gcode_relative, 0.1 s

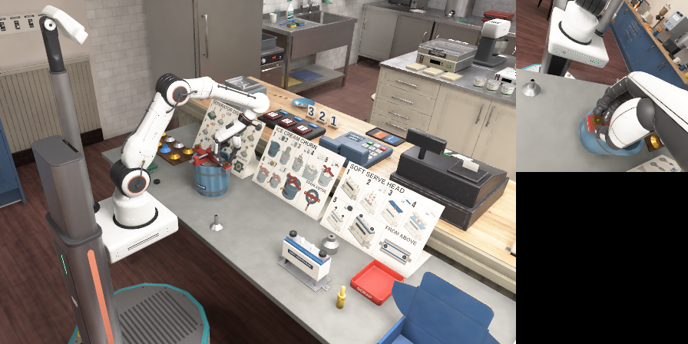R 519 -3 195, -1 0 -100, -84 54 1, 12, tips 15 51 175, 34 87 177, 8 81 175, -14 61 80, -31 59 72. Base. Camera -504 -1229 1133, 60 60 -53, 72 -69 4

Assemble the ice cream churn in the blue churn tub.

G91 G1 X0.0 Y0.0 Z0.0 A0.0 B0.0 C0.0 S13.4
